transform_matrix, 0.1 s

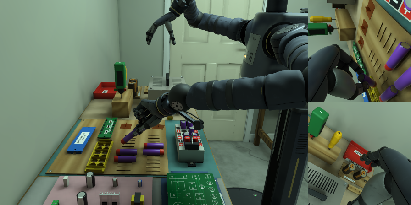R 485 -155 287, 0 0 -100, 100 0 0, 96, tips 15 -12 123, 21 106 124, 4 106 125, -13 107 122, -28 104 102. L 543 315 65, 70 6 -71, -9 100 0, 6, tips 15 -32 125, 16 -62 126, 7 -44 70, -10 -41 63, -21 -40 57. Base. Camera 443 1026 430, 6 -93 -35, -100 -6 1
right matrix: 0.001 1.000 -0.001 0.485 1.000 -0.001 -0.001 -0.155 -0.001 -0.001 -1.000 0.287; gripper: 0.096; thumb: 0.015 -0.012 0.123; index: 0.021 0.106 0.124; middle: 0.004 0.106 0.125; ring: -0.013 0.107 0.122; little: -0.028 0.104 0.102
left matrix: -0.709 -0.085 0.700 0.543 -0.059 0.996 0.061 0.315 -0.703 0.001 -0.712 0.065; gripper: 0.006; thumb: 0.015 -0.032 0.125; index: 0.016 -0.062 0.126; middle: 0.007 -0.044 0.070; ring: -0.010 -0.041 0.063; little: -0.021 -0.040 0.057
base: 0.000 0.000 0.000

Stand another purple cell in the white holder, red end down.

right matrix: 0.001 1.000 -0.001 0.485 1.000 -0.001 0.000 -0.156 0.000 -0.001 -1.000 0.287
left matrix: -0.780 -0.121 0.614 0.530 -0.077 0.992 0.098 0.310 -0.621 0.029 -0.783 0.089; gripper: 0.000; thumb: 0.016 -0.038 0.123; index: 0.016 -0.056 0.125; middle: 0.007 -0.044 0.069; ring: -0.010 -0.041 0.061; little: -0.021 -0.040 0.056
